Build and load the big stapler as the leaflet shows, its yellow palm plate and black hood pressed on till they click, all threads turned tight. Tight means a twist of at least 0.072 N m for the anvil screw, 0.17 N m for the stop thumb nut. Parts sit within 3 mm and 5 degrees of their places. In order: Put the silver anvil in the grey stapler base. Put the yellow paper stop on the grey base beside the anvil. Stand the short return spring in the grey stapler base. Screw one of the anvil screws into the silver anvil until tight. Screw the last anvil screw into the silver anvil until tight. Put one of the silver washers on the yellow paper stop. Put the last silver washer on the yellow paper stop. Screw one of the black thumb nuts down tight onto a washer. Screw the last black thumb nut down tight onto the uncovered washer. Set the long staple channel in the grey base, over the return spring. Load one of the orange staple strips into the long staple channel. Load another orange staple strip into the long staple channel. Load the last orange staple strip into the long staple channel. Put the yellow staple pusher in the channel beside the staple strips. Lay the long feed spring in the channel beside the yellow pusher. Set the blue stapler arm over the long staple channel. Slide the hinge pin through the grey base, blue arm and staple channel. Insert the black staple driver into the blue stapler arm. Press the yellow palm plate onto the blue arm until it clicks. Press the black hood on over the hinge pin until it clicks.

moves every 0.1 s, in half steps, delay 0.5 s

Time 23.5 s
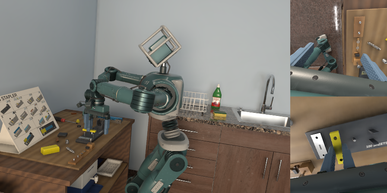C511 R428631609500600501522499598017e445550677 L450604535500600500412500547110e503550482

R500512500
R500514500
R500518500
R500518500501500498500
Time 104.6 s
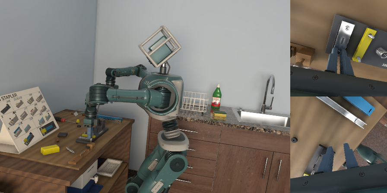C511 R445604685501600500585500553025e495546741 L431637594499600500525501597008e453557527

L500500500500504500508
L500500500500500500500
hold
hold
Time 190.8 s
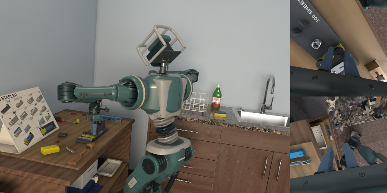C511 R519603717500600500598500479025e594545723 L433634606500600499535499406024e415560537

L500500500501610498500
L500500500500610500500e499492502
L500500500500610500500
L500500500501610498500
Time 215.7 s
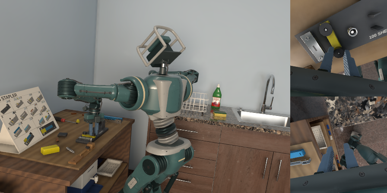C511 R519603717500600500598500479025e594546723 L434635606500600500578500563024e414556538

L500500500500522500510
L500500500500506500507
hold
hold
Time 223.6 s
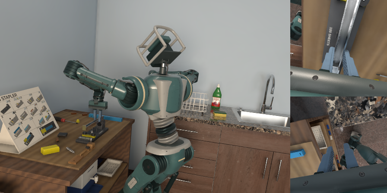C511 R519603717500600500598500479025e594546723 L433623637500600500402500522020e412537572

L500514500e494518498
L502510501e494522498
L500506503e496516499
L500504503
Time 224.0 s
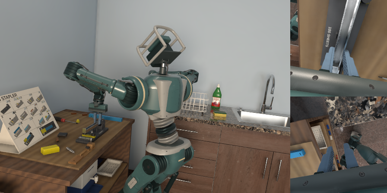C511 R519603717500600500598500479025e594546723 L433628637499600500402499522020e411539574

hold
L500500500
hold
hold
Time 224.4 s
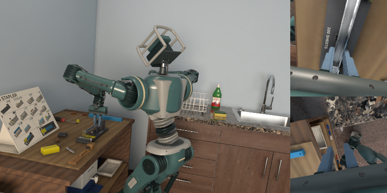C511 R519603717500600500598500479025e594546723 L433631638499600500402499522020e410543575

hold
L500500503
hold
L500500503
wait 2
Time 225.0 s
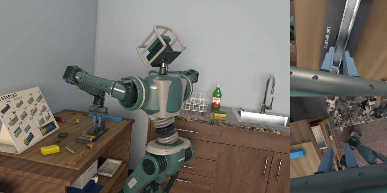C511 R519603717500600500598500479025e594546723 L433632638499600501402499522020e410544575

L502500501500500500510
L502500501500500500508
L500500500
hold
hold
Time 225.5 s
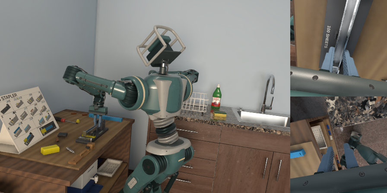C511 R519603717500600500598500479025e594546723 L433632638499600500402499522020e410544575

hold
R506496492 L500488500
R514492481 L500470500
R530494458 L500450500
R542500439 L500438500
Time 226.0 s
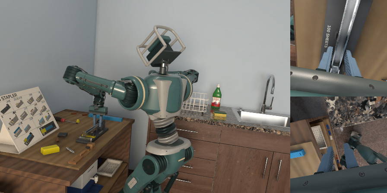C511 R519603717500600500598500479025e594546723 L433632639499600501403499522028e410544575

R539506442 L500446500
R529508457 L500462500
R515504479 L500482500
R505502494
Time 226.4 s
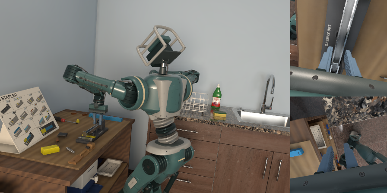C511 R521602714500600500598500479025e595546722 L433627639499600500402499522028e410542574

hold
hold
B500500499
B502497489
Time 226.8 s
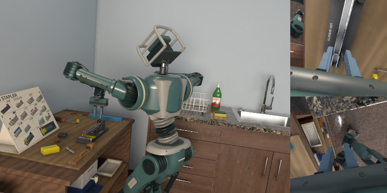C511 R529603703500600500598500479025e602550719 L433617639499600501402499522028e411538571

B505493473
B508489456
B509487445
B510486440
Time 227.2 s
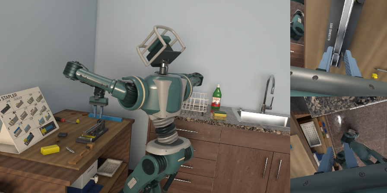C511 R529603703500600500598500479025e602551719 L433617639499600501402499522028e411538571

B510486444
B508489455
B505493471
R500498497 B502497487
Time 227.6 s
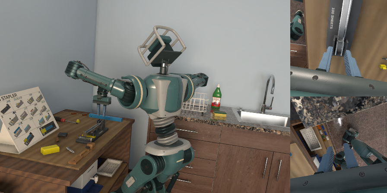C511 R539603707500600500595500469025e611551717 L438617652499600501405499531028e410538583

B502498487
B506495473
B511491455
B513489444
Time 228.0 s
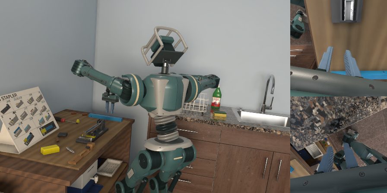C511 R557604712500600499589500455025e630551710 L448617674499600500411499546028e409538612

B514488440
B513489443
B511491453
B507494468
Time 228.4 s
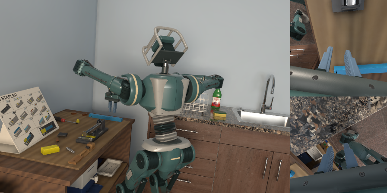C511 R563603712500600500586500449025e636551706 L452617681500600501414499552028e410538621

B503497485
B503499488
B507498475
B512495457
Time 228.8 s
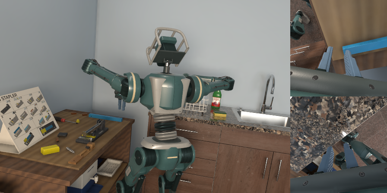C511 R582603714500600499576500435025e652551695 L467617703499600501425499566028e415538650

B515493444
B516492439
B515492443
B513494454
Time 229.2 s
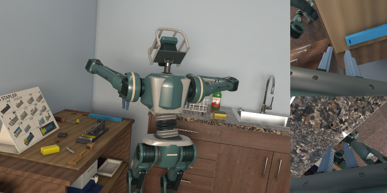C511 R588603713500600500572500430025e658551689 L473617709500600501429499570028e418538662

B508497470
hold
hold
hold
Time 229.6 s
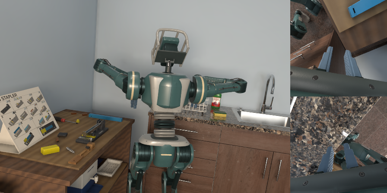C511 R603603711500600500559500419025e668551676 L489617726500600501442499581028e426538686

hold
hold
hold
R501494508 L483500500
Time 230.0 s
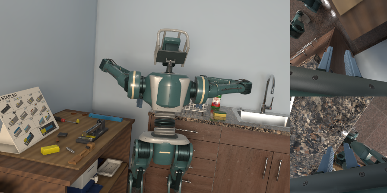C511 R610603709500600500553500415025e673551668 L497617732500600501448499585028e434538701

R505492524 L463498500
R510496551 L434500502499498502500
R514502572 L410502502498498503500
R514506569 L394504503498498503500
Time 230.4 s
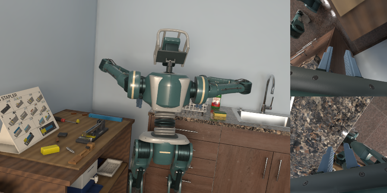C511 R610603709500600500553500415025e673551668 L497617732500600501447499585028e433538701

R510508551 L387506502498496503497e447516430
R505504528 L384508503e452532430
L384508503499498504500e458542435
L384512503498498506500
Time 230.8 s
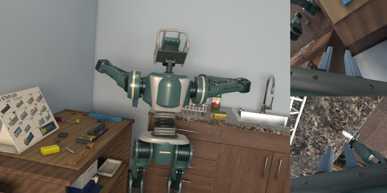C511 R611603717500600499553499415025e672549671 L486617732499600500447499585028e428539696

L384512503498498506500
L384512503498496503500
L384512503498496503500
L383512504499498504497
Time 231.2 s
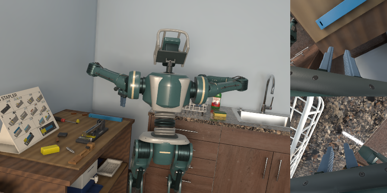C511 R613604726500600499553499415025e669547677 L461618732498600499445500584025e416545680

L383514504499498504497
L386514504498496503500
L386514504498496503500
L386516504498498506500
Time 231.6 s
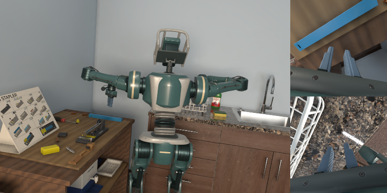C511 R613604726500600500553500415025e669547676 L436621733495600497443500582025e409552668

L386518504498498506500
L386518504499498504500
L388520505499498504500
L399524506499498504500
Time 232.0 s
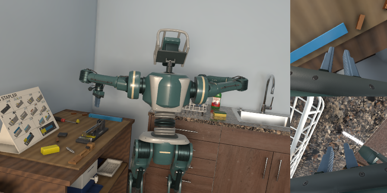C511 R613604726500600500553500415025e669547676 L410624733493600495441500581022e408555663

L419528506
L446526506500498503500
L472520505
L489510505
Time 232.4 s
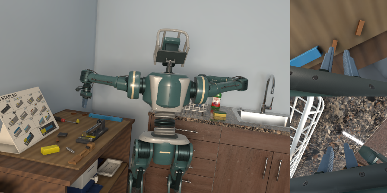C511 R613604726500600500553500415025e669547676 L385628733490599493440500580022e408556665

hold
hold
hold
L500506500
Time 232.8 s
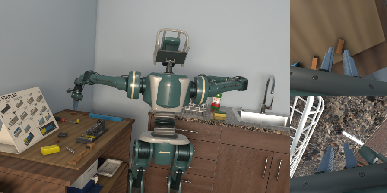C511 R613604726500600500553500415025e669547676 L369633733489599492439500579022e411559674

L500514500
L500522500
L503526500500502500500
Re501500498 L501520498e504502508
L500512500
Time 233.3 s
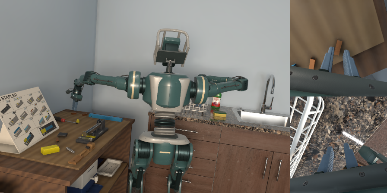C511 R613604726500600500553500415025e669547676 L368634733488599492439499579022e412560675

hold
L500502500
L500500500500500500478
hold
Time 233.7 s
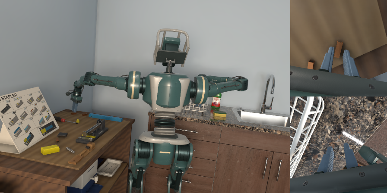C511 R613604726500600500553500415025e669547676 L369638733488599492439499579022e412561676

hold
hold
hold
hold
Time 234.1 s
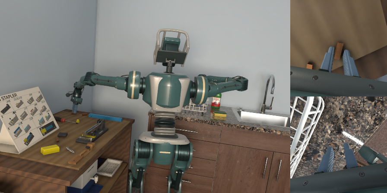C511 R613604726500600500553500415025e669547676 L369640733488599492440499580022e412561677

hold
hold
L498500499
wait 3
R497496490 L500486500
R495492476 L500470500
R492494450 L500446500
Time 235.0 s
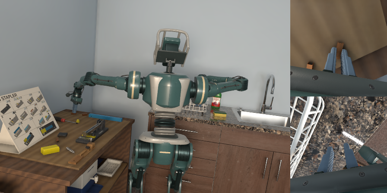C511 R613604726500600500553500415025e669547676 L368640733488599492440499580012e412561677

R487502426 L500424500
R486506431 L498410499
R490508449 L498406499
R495506472 L500404500
L500404500
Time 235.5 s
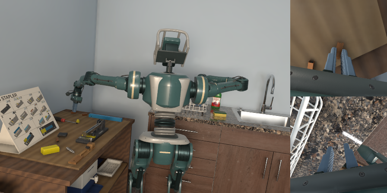C511 R612603724500600500553500415025e670547675 L368637733488599492440499580012e412560676

L500404500
L500404500
L500404500e512462511
L500406500e514458518
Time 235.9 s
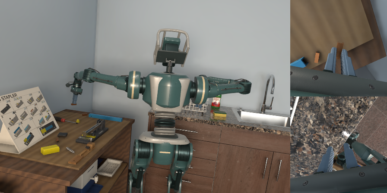C511 R610604710500600500553500415025e672551669 L368618733488599493440499580012e410554672

L500410500
L500420500
L499440502
L499462502
